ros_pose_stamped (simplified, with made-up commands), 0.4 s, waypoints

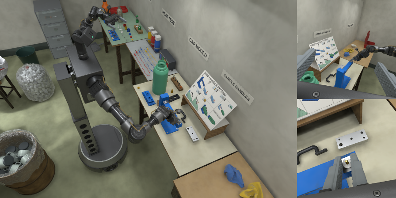R 577 -520 242, 66 -16 -74, -23 -97 1, 16. L 407 224 710, 37 -92 -8, -93 -37 -9, 110. Base. Camera -52 -1175 1505, 31 58 -76, 90 -44 3
right_pose: {position: {x: 0.5766, y: -0.5205, z: 0.2422}, orientation: {x: 0.926, y: -0.105, z: 0.361, w: 0.044}}
right_gripper: {position: 0.0161}
left_pose: {position: {x: 0.4068, y: 0.2244, z: 0.7103}, orientation: {x: 0.590, y: -0.435, z: 0.580, w: 0.356}}
left_gripper: {position: 0.1100}
base: {forward: 0.0000, left: 0.0000, turn_left: 0.000}

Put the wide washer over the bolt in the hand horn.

right_pose: {position: {x: 0.5770, y: -0.5206, z: 0.2354}, orientation: {x: 0.925, y: -0.106, z: 0.361, w: 0.044}}
right_gripper: {position: 0.0123}
left_pose: {position: {x: 0.4068, y: 0.2246, z: 0.7103}, orientation: {x: 0.590, y: -0.435, z: 0.580, w: 0.356}}
